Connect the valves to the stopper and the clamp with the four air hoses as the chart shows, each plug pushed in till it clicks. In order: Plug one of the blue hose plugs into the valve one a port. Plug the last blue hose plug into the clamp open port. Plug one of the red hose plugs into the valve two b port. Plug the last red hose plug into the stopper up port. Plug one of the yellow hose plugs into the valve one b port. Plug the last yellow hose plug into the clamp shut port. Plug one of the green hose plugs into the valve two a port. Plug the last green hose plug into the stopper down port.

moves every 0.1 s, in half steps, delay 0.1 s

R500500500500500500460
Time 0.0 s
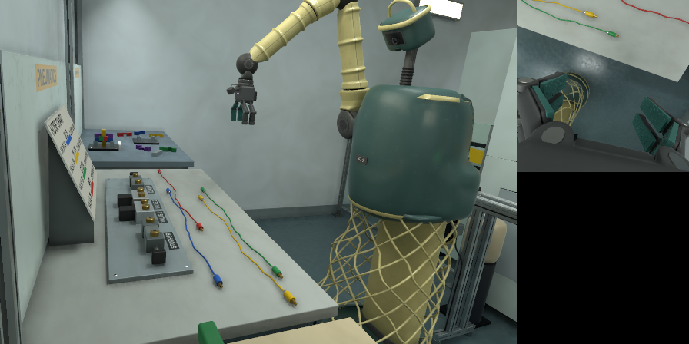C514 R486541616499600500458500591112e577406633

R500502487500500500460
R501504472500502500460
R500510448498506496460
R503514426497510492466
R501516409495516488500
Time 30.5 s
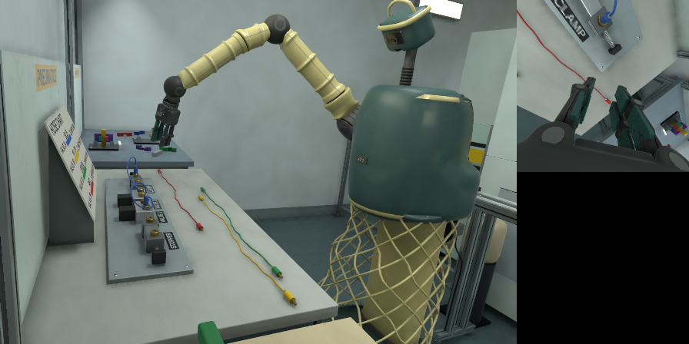C514 R403566615474594522417466545036e512445637

R485508548530478489500
R485512548532478490500
R485512545532478490500e484522479
R486512544530478489500e484522481
R485514548530478489500
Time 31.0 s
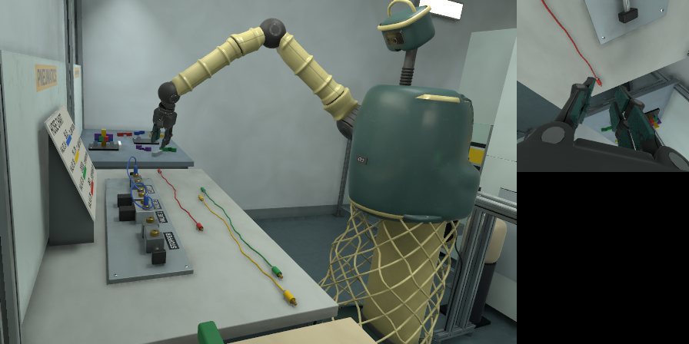C514 R399569628477587543407467518036e508450632

R484516547530478489500
R486518544530478489500
R486518544529478491500
R488522542529476491500
R488524539529478491500
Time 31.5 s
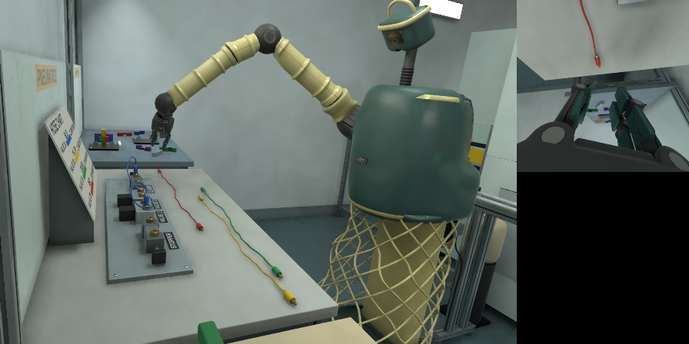C514 R395573641475576560403476490036e504457625

R489528538530478489500
R489532535532478490500
R491538529530478489500e483540462
R493546523526480491500e483544464
R496556517521484494500e481548463
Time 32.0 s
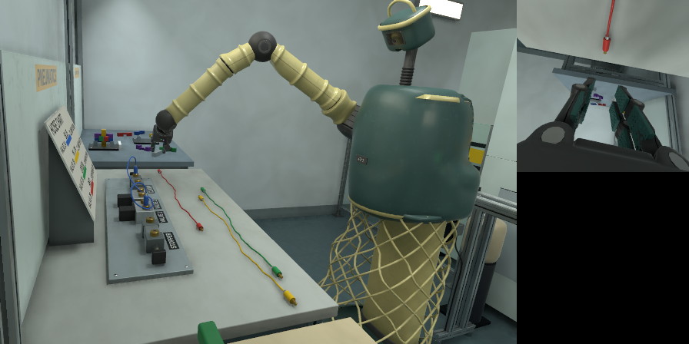C514 R392581651468560573407493465036e499466616

R498556509514488496500e483546470
R499542502507494498500
R502524501
R503510500
R503504500
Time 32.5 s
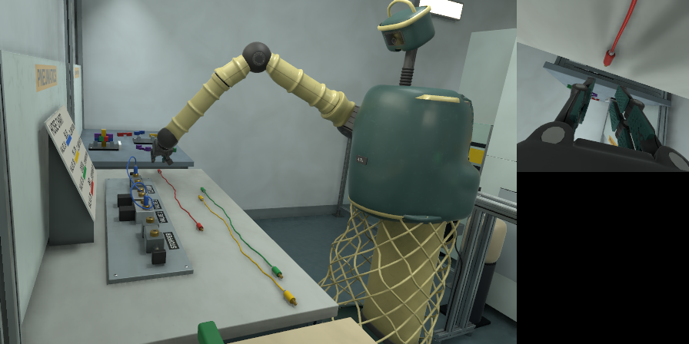C514 R391593654464553577410500457036e495476610

hold
hold
hold
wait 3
R503512500
R507528501
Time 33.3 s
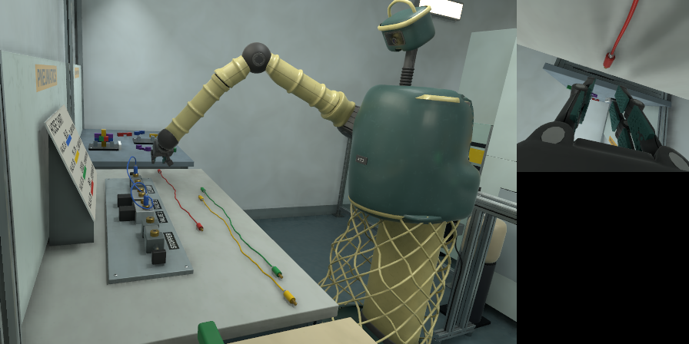C514 R391594654464553577410500457036e495477610

R507540501
R507544501
R506536500
R503526500
R500512497
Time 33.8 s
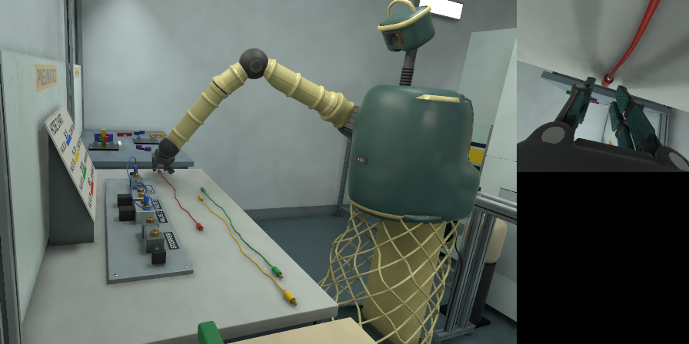C514 R393604654464553577410500457036e493483608

hold
R501502498
hold
hold
R500502500500500500464
hold
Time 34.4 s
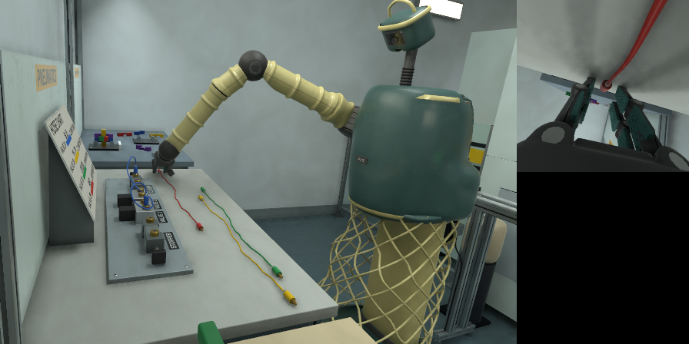C514 R392605654463553577410500457036e492484607

hold
hold
hold
hold
R502492501e501490511
R502474501
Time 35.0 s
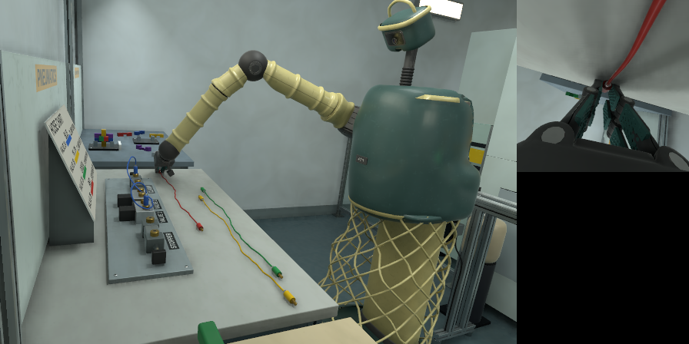C514 R392605654463553577410500457013e492484607

R501450498497502500500
R501426496493506502500
R506416490486512504500
R510418482478518507500
R516426472474520509500e528432545
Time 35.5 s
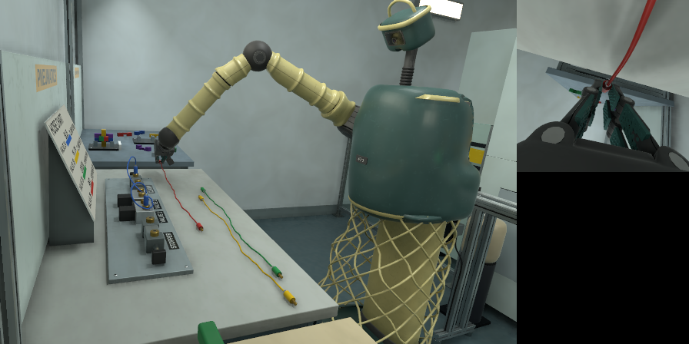C514 R393591653466556575408496461013e497473612

R522434458472522511500e529436543
R527444450472524511500
R531454439471524509500
R534466432471522509500
R537476429471522509500
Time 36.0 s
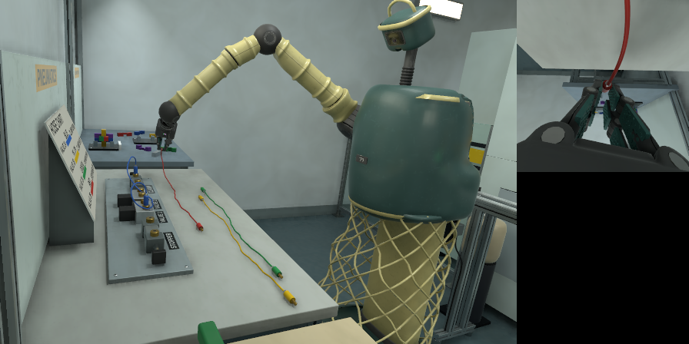C514 R399575642473571565404479483013e505456621

R538482427471522509500
R538488427471524509500e522472514
R538492425470524511500e520474514
R538494425470522511500e521474510
R538494425471522509500e520474507
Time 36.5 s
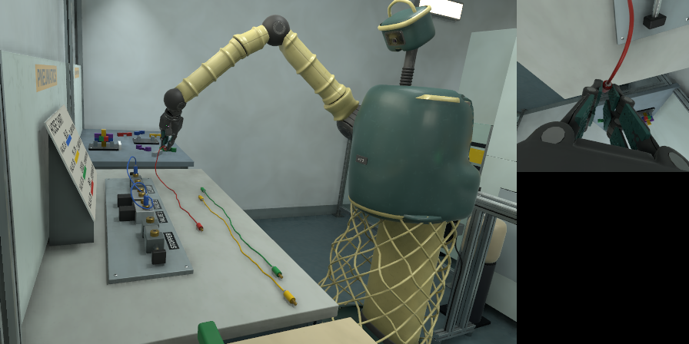C514 R409570622477584549406469510013e512447623

R541494424471522509500e522476505
R538492425470522511500e523476504
R538492425470522511500e523476504
R538492425471522509500
R539494426471522509500
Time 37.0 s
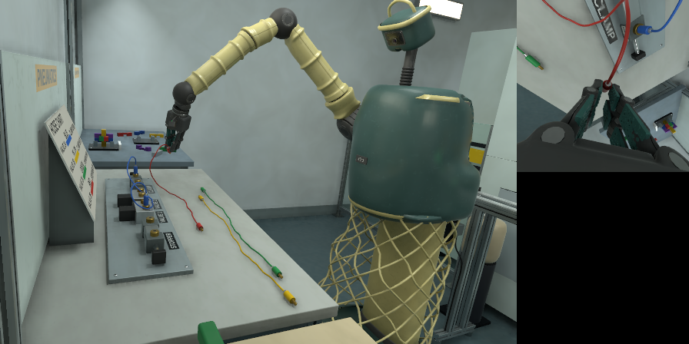C514 R419568602476592530414465537013e518440623

R538494425471522509500
R538492425470522511500
R537492426470522511500
R535494425471522509500
R531494421471522509500
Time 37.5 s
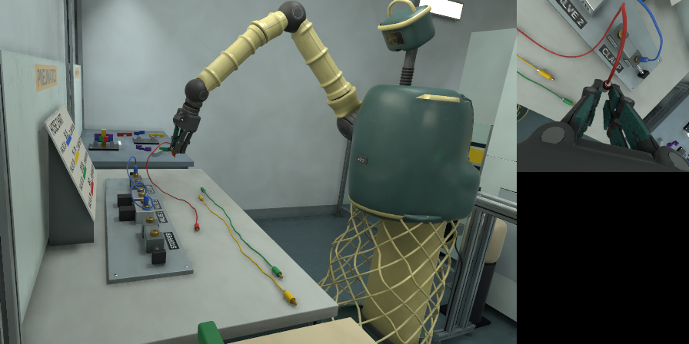C514 R429567583471595510427471562013e526434620

R526496420471522509500
R515498421470522511500
R502502420470522511500
R483506425471522512500
R462512434471522512500
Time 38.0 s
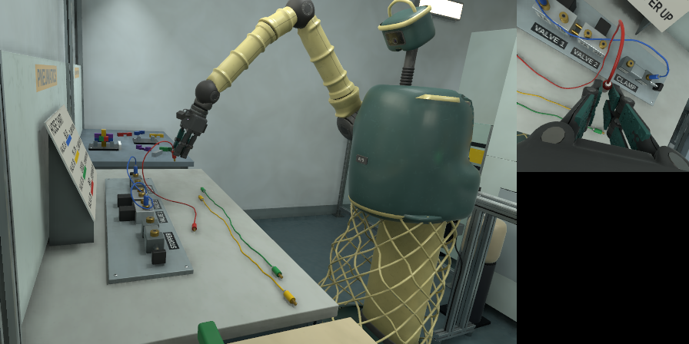C514 R433566561462592492445484582013e532431610

R442520445472520511500
R424526456477516509500
R421534467484512507500
R433542474
R453540481
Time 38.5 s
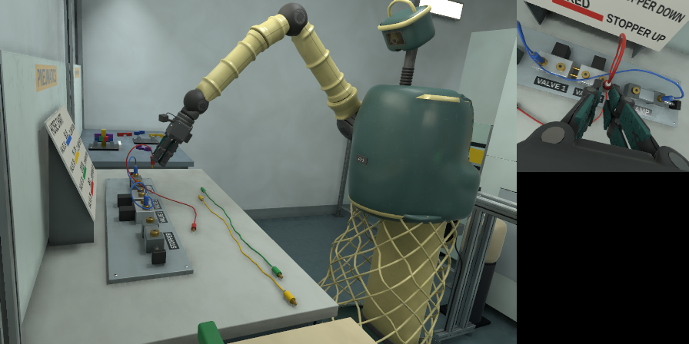C514 R418571547452586480460499592013e523441602

R477530491
R491520498
R497510500
hold
hold
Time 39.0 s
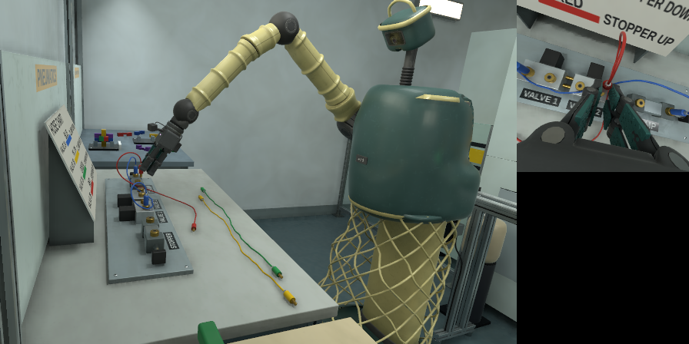C514 R411579544451585480461500592013e517449599

R500502500
hold
R500500500
hold
hold
R500510500498500499500
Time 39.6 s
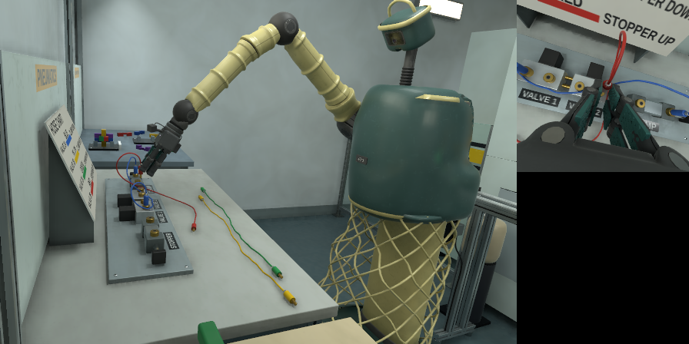C514 R411579544451585480461499592013e517449599

R500522500496500499500
R500530500
R500528500
R501522498
R501520498
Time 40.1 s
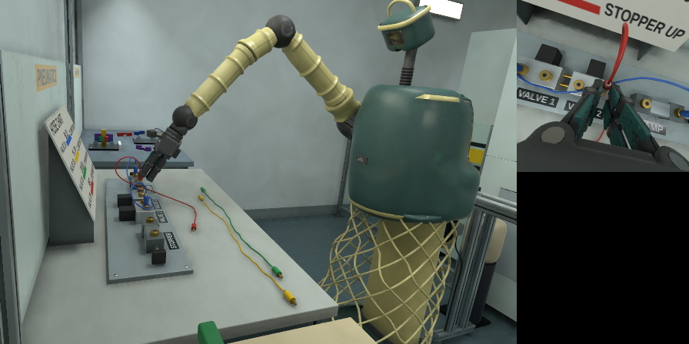C514 R411585544452585478461502592013e514452599

R500518500
R500514500498500499500
R500512500
R502510501
hold
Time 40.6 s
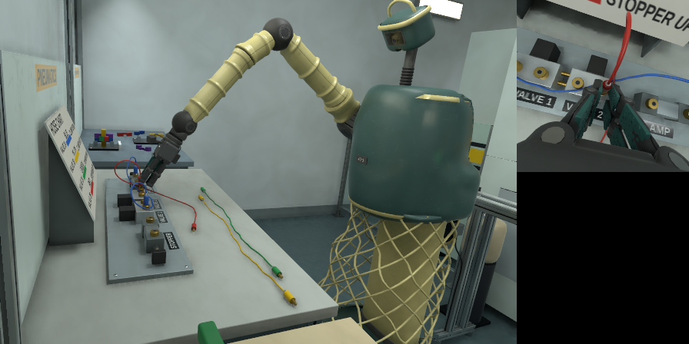C514 R411589544452585477461502592013e513455598

R500506500
hold
hold
R500512500
R500520500
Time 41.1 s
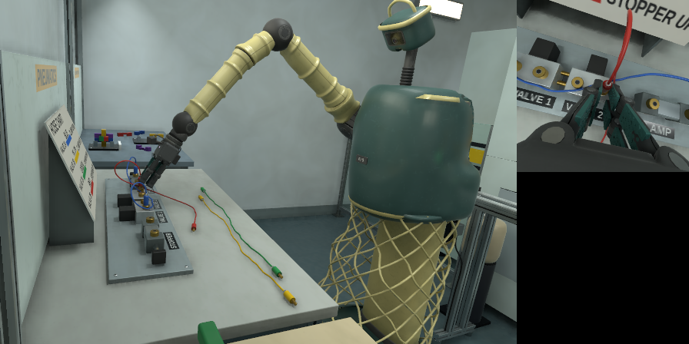C514 R411589544452585477461502592013e512455598

R500524500
R503524500
R501524498
R500516500
R500506500
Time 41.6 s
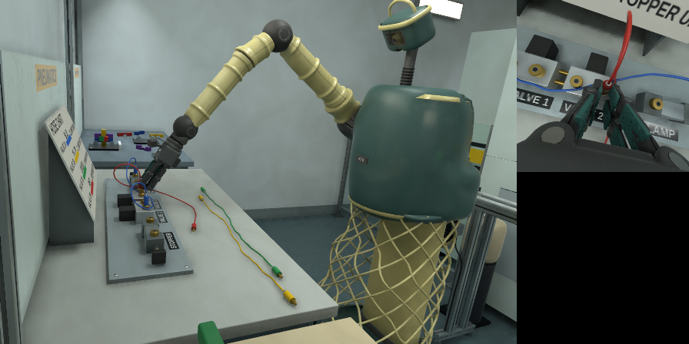C514 R411592544451584477461502592013e512457596

R500500500
R501496498
R501494498
hold
hold
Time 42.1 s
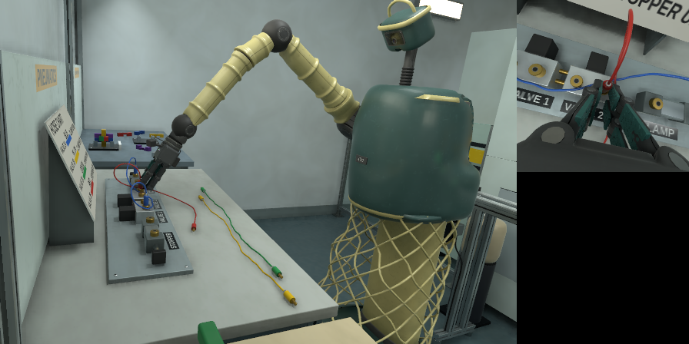C514 R411592544452585478461502592013e512456597

R500494500499500502522
hold
hold
R503502500
R504494501
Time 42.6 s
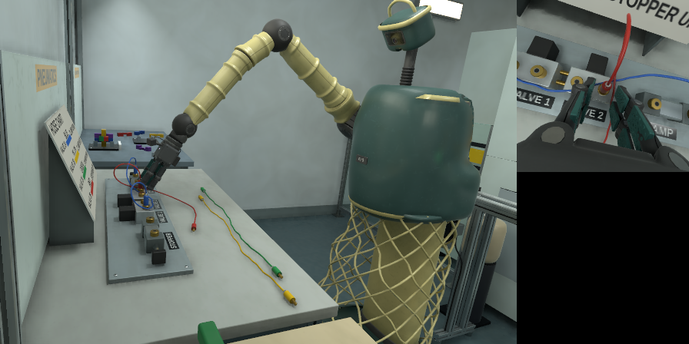C514 R411591544452585477461502592036e512456597

R510476503
R519454508501500498500
R529436512500502497500
R531434513495508490500e523452551
R529444512490516481500
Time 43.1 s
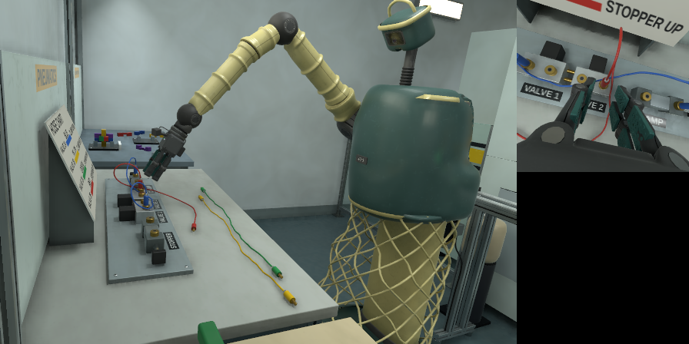C514 R415581546453585478462503592036e517449600

R527456512487522476500
R526462509486524473500
R529462503485524471500
R531464500485524471500
R535470493485524471500
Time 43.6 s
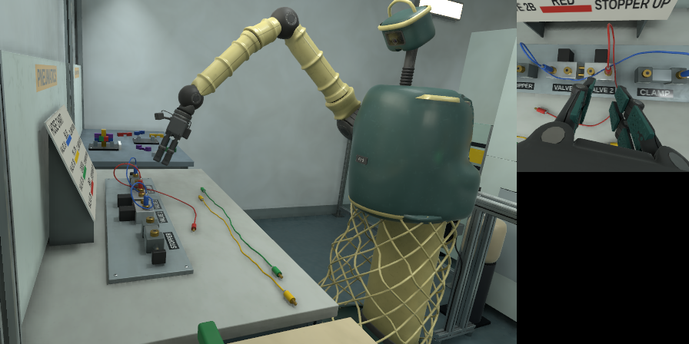C514 R423569549468591475485521596036e518442616

R537478484486524473500
R538486474486522473500
R537492469486522473500
R533496468486524473500
R533500465484524473500
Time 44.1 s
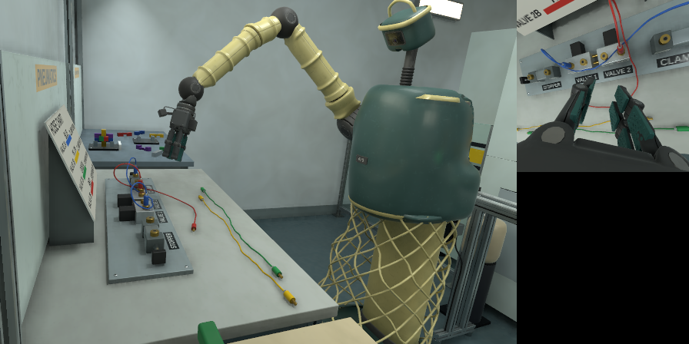C514 R433565543485593468512534593036e518440622

R532504462484524473500
R532508462486524473500
R530508462486522473500
R530508462485522474500
R528510464485524474500
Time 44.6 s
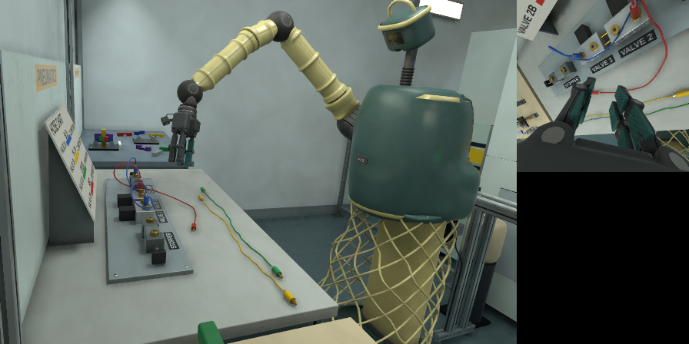C514 R441566533499590457541539582036e515444623

R528512464485524474500
R527512462485522474500
R525512461485522474500
R525514464484524473500
R525514464484524473500
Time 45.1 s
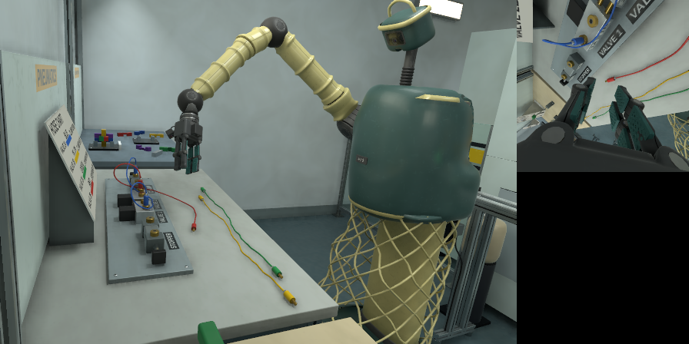C514 R448569523509583444567536565036e509450625

R525516464485524474500
R525518464485522474500
R524520465485522474500
R523522467485522474500
R522524468485524474500
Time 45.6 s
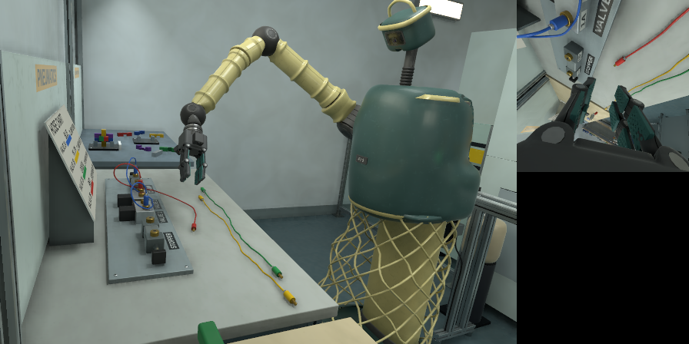C514 R455574513514571431586525544036e502458629

R520528470485524474500
R518532473485524474500
R515536476485524474500
R513544482485520477500
R510554488487516481500
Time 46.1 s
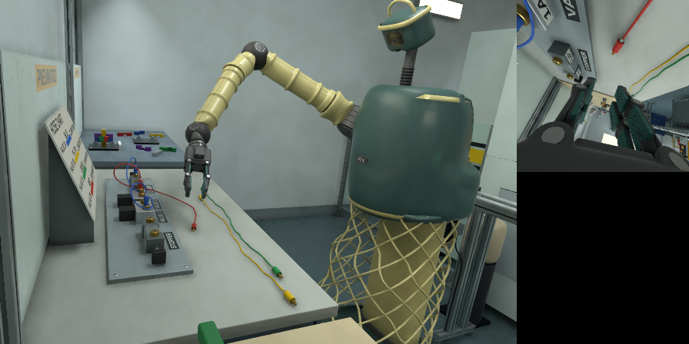C514 R459583506514558420598506521036e493473636

R505554494492512488500e467580530
R503542497e479556519
R501524498
R502512501
R500504500
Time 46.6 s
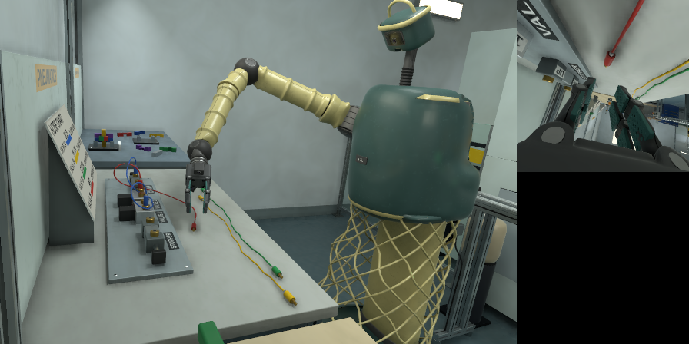C514 R460594504512553416599500514036e486489642

R500502500
hold
hold
hold
hold
R498514499
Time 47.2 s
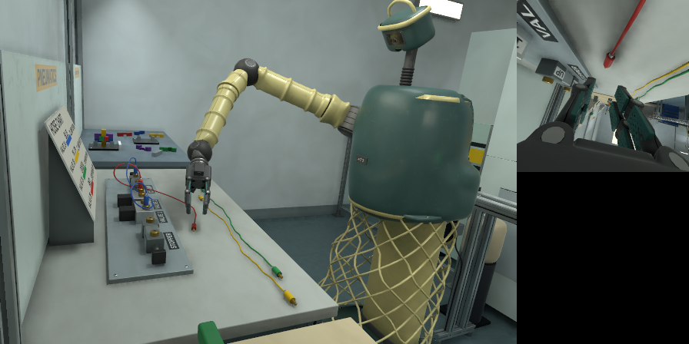C514 R460594505512553416599500514036e486490642

R495528496
R495542496
R494546498500502500500
R497538500
R500526500
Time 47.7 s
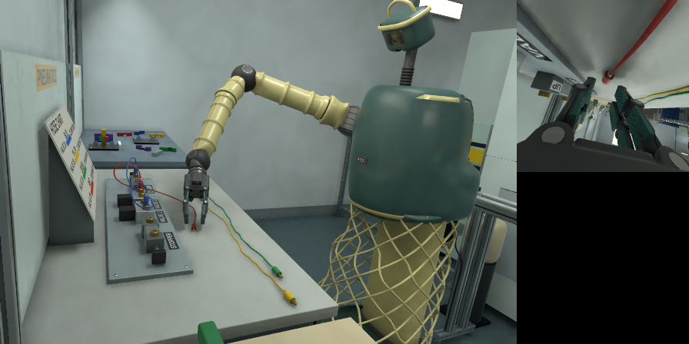C514 R459603504512553416599500514036e484497641

R501514498
hold
hold
R500502500500500500464
hold
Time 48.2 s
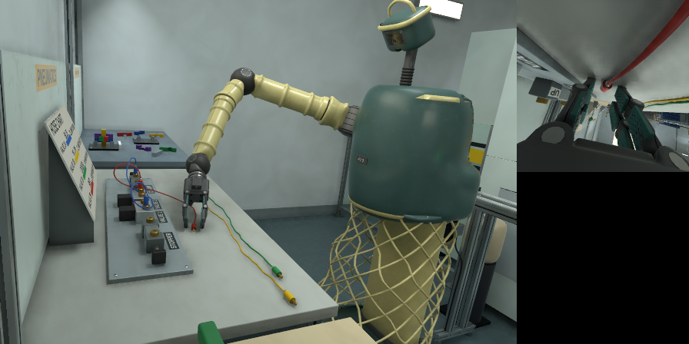C514 R459606504511553416599500513035e483500641

hold
hold
hold
Re497514510
Re493528520
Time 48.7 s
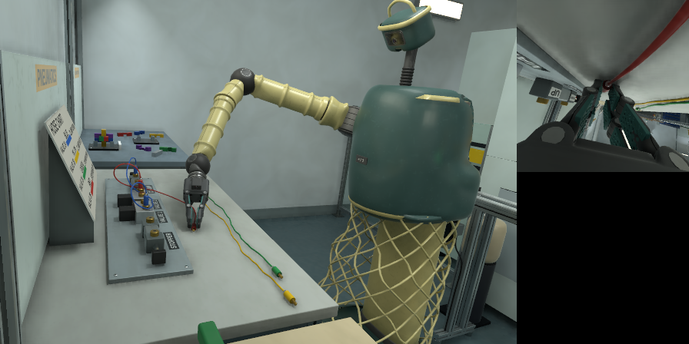C514 R459606504511553416599500513013e483500641

R501500498e494530526
Re494534526
Re495530525
Re496528523
Re496530520
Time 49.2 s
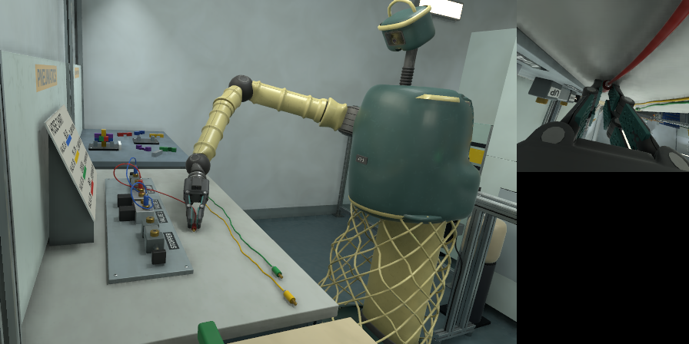C514 R459606504511553416599500513013e481507647

Re497526519
Re497528519
R500496500e497526516
R502482501
R500464500500498500500
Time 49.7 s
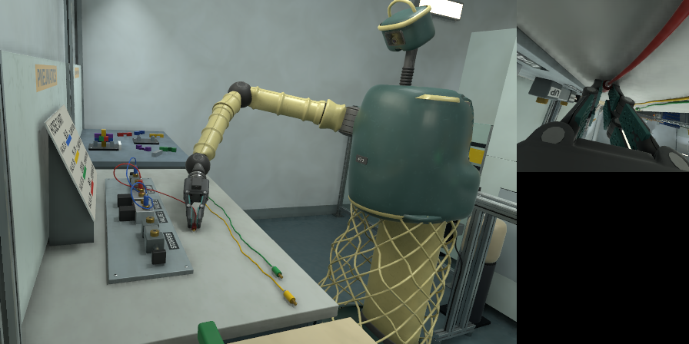C514 R459606504511553416599500514013e481514652

R501448498505492507500
R501442498508486515500
R503450500513482522500
R503462500515478526500
R501466498515476526500
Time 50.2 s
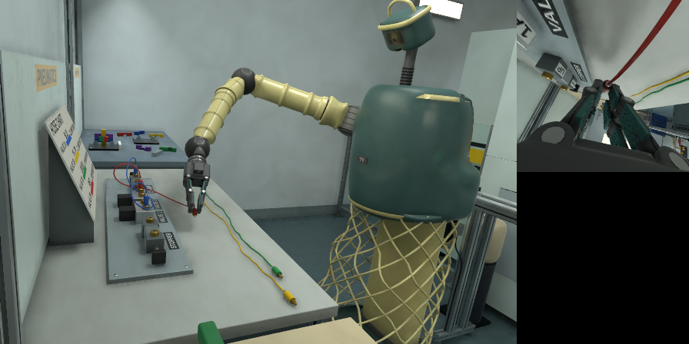C514 R459593504513560421596511524013e483499649

R501466498515476526500
R504466498516476527500
R504466498516476527500
R504466495516476527500
R505466494515476526500
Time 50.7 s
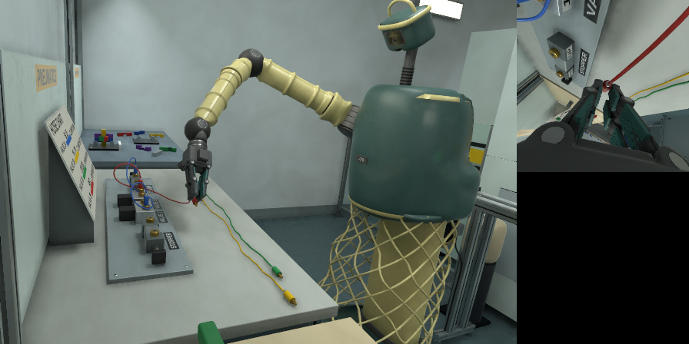C514 R460584504514573433583528548013e489480638

R507468495515476526500e531444461
R507468495516476527500e534446460
R509468492516476527500
R511468491515476526500
R513470490515476526500
